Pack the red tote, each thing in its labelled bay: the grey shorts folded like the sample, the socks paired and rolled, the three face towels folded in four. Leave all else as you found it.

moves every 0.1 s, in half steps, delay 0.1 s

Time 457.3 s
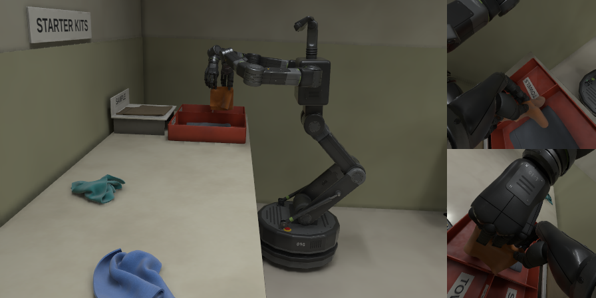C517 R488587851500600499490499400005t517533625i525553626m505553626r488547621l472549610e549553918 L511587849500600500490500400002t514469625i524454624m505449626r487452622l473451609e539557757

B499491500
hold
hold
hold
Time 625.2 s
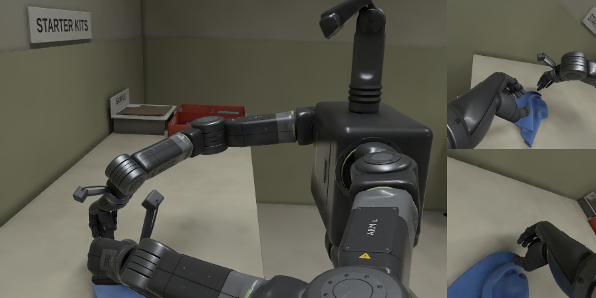C517 R428631474504600497431505572026t515526624i521567625m504567625r487568622l473570610e492573521 L455605420509550586599501489028t515475624i521431625m504432625r488431622l473429609e533567326

R495514503506506496500
R495520503506508494500
R496522505507508492500
R498526506507508492500
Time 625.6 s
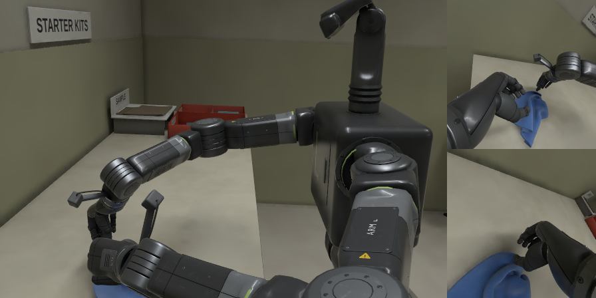C517 R427633474507600499434505575026t515526624i521567625m504567625r487568622l473570610e492574517 L455605420509550586599500489028t515475624i521431625m504432625r488431622l473429609e533567326

R500526506506506494500
R503526505503504497500
R504524508
R507524511
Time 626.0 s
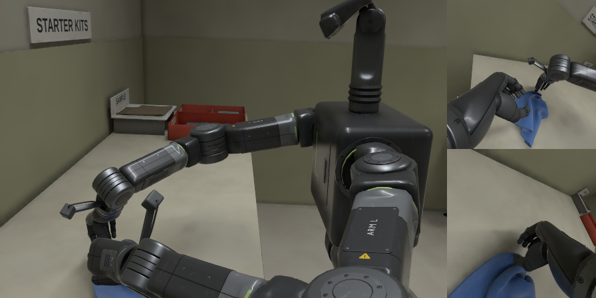C517 R427639475511599503437505578026t515526624i521567625m504567625r487568622l473570610e492576511 L455605420509550586599500489028t515475624i521431625m504432625r488431622l473429609e533567326

R511518516
R515510520
R513502519e500496521
R510500514
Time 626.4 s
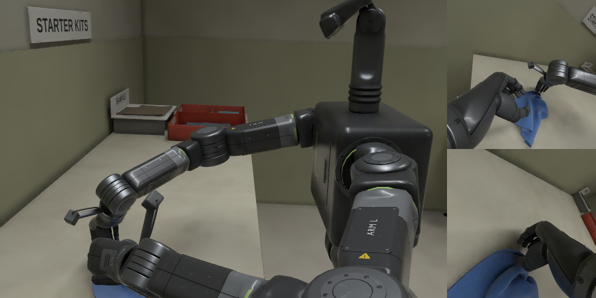C517 R428643478511599503437505578026t515526624i521567625m504567625r487568622l473570610e493579514 L455605420509550586599500489028t515475624i521431625m504432625r488431622l473429609e533567326

hold
hold
hold
R504498499t500503500i500498500m500498500r500496500l500497500
R505498497t500505500i500495500m500496500r500494500l500495500
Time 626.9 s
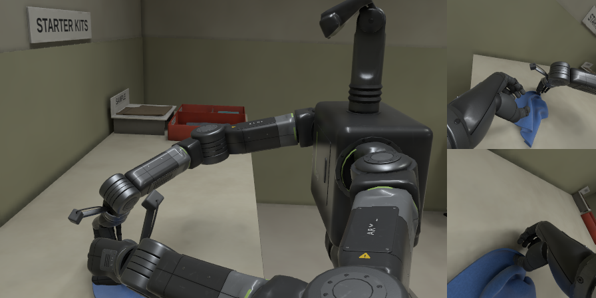C517 R429643479511599503437505578026t515526624i521567625m504567625r487568622l473570610e493578516 L455605420509550586599500489028t515475624i521431625m504432625r488431622l473429609e533567326

R507498498m500496500r500494500l500495500
R505496497t500504500i500495500m500496500r500494500l500494499
R505496497t500503500i500495500m500496500r500494500l500494499
R506498496t500504500i500495500m500496500r500494500l500495500
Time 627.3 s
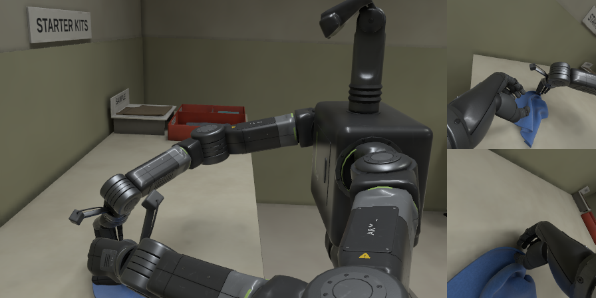C517 R430643479511599503437505578016t515531624i521562625m504563625r487561622l473564609e493578516 L455605420509550586599500489028t515475624i521431625m504432625r488431622l473429609e533567326

R506498496t500504500i500495500m500495500r500494499l500496500
R508498496t500504500i500495500m500495500r500494499l500496500
Rt500504500i500495500m500495500r501494500l500495500
R504498499t500504500i500494500m500495500r501495500l500495500
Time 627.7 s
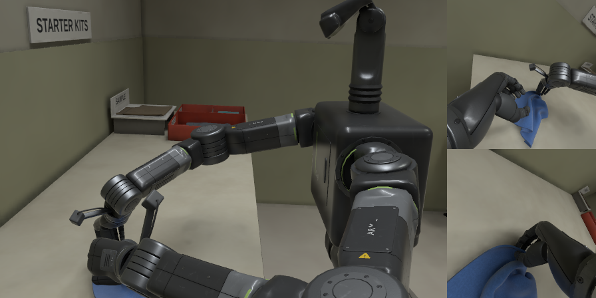C517 R431643477511599503437505578006t515536624i521556626m504557625r487553621l473558609e493578516 L455605420509550586599500489028t515475624i521431625m504432625r488431622l473429609e533567326

Rt500505500i500494499m500495500r500495500l500495500
Rt500506500i500492498m500495500l500495500
Rt500503499m500494499l500496500
Rt500508497i499495498m500497498
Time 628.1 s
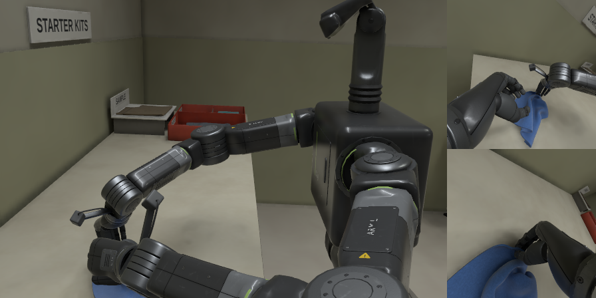C517 R431643477511599503437505578002t515536626i522553626m504553626r487547622l473552609e493578516 L455605420509550586599500489028t515475624i521431625m504432625r488431622l473429609e533567326

Rt501518494i498491496m501495497
Rt502526491i498487495m501494497
Rt503528489i499485494m501492496
Ri499484494
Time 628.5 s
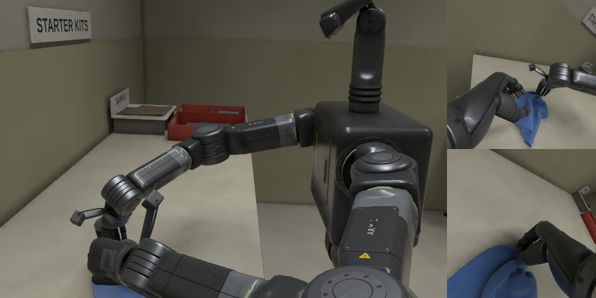C517 R431643477511599503437505578001t515537625i521553626m504552626r487547622l473549609e493578516 L455605420509550586599500489028t515475624i521431625m504432625r488431622l473429609e533567326

hold
hold
R504490501500498500500
R504482501498496499500
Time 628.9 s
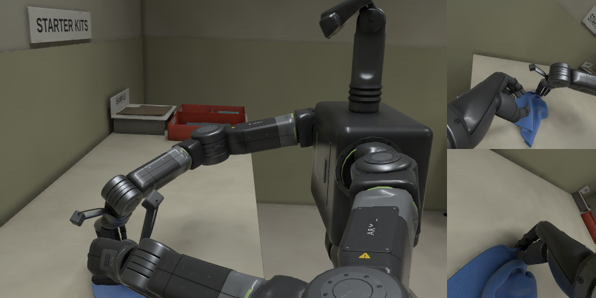C517 R431643477511599503437505578000t515537625i523551626m504552626r487547622l473549609e493578516 L455605420509550586599500489028t515475624i521431625m504432625r488431622l473429609e533567326

R503472503496494499500
R503468503496492499500
R503460503494488500500
R503452503494486500500
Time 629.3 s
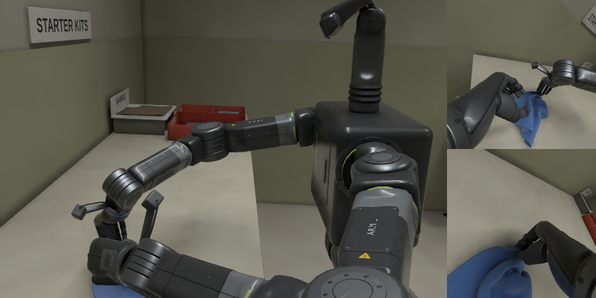C517 R431639477512599502435507575000t515537625i522551626m504552626r487547622l473549609e492576518 L455605420509550586599500489028t515475624i521431625m504432625r488431622l473429609e533567326

R503442503492484499500
R505436504492482498500
R507432504490478497500e501462536
R506428506491474495500
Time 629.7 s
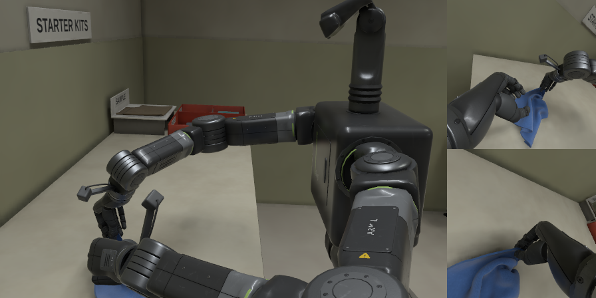C517 R432629477512599498427510568000t515537625i522551626m504552626r487547622l473549609e492572525 L455605420509550586599500489028t515475624i521431625m504432625r488431622l473429609e533567326

R508426509493474496500
R510426509493474496500
R510426509492474498500
R510426509490474497500
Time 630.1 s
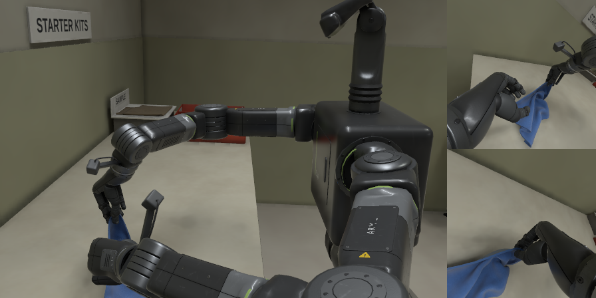C517 R433616478515599496417515554000t516537625i522551626m504552626r487547622l473549609e493565532 L455605420509550586599500489028t515475624i521431625m504432625r488431622l473429609e533567326

R510426509490474497500
R510428508491476495500e508464526
R510426508495476496500
R511426506497478497500
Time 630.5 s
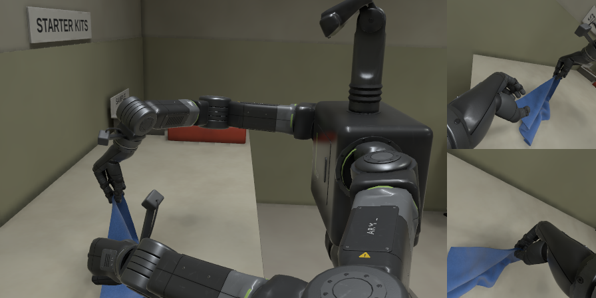C517 R435602480519598493410520539000t516537625i522551626m504552626r487547622l473549609e495559538 L455605420509550586599500489028t515475624i521431625m504432625r488431622l473429609e533567326

R513426506498478499500
R513428504498478499500
R513426504501478498500
R513428504501480498500
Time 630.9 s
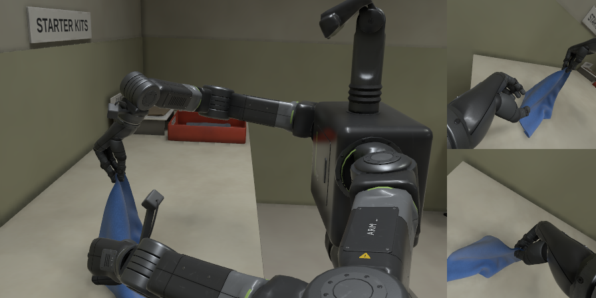C517 R436589480520598495405521525000t516537625i522551626m504552626r487547622l473549609e496553540 L455605420509550586599500489028t515475624i521431625m504432625r488431622l473429609e533567326

R511424504501480498500
R511426504498482499500
R512428502498484499500e505460497
R512434502500488500500
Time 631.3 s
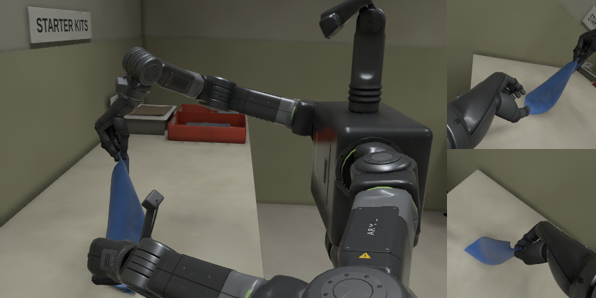C517 R438575481522597498403522512000t516537625i522551626m504551626r487547622l473549609e497546540 L455605420509550586599500489028t515475624i521431625m504432625r488431622l473429609e533567326

R512440502500490500500
R510446501500492500500
R508454501500494500500
R508460501500496500500
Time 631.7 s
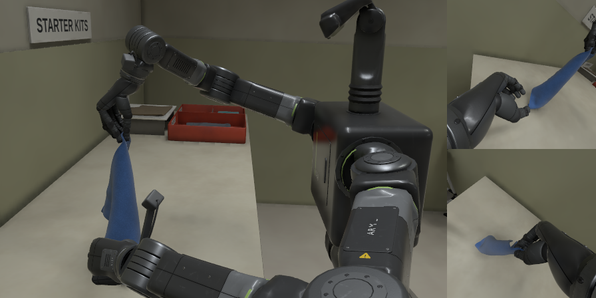C517 R440565481522597499403522506000t516537625i522551626m504551626r487547622l473549609e498540539 L455605420509550586599500489028t515475624i521431625m504432625r488431622l473429609e533567326

R508468502500496500500
R505476504
R503486503500498500500
hold
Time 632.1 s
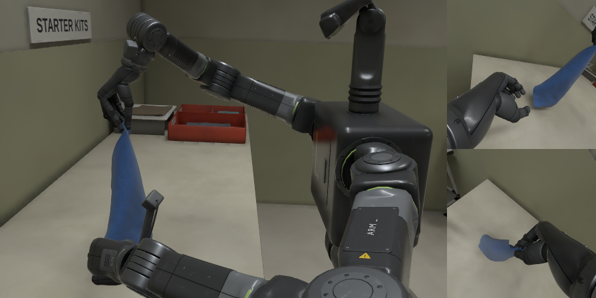C517 R441558481522597500403522503000t516537625i522551626m504551626r487547622l473549609e498537538 L455605420509550586599500489028t515475624i521431625m504432625r488431622l473429609e533567326

hold
hold
hold
hold
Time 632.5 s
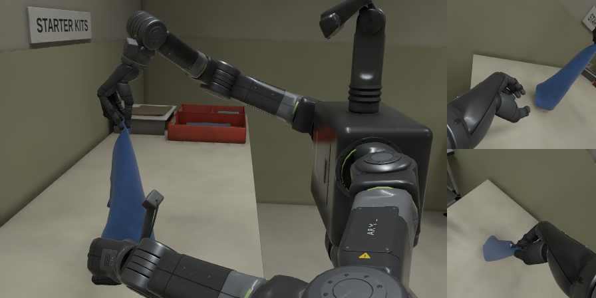C517 R441557481522597500403522502000t516537625i522551626m504551626r487547622l473549609e498537538 L455605420509550586599500489028t515475624i521431625m504432625r488431622l473429609e533567326

hold
hold
hold
hold
